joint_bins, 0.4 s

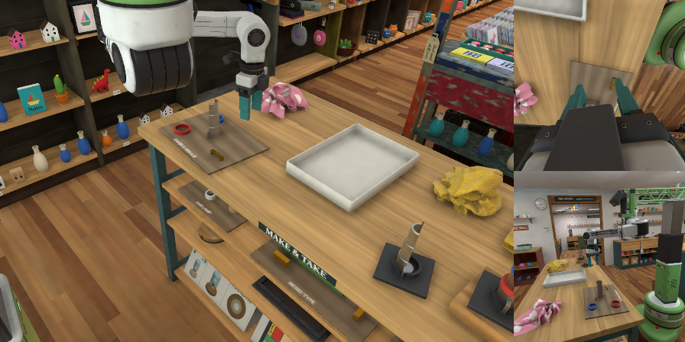R joints -86 82 96 107 -81 -86 42, 687 213 186, 0 0 -100, -90 -44 0, 56. Torso joints 551. Base. Camera 86 -628 757, 48 63 -61, 82 -58 4

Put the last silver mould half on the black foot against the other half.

109 130 126 87 123 132 188 153 129 128 128 128
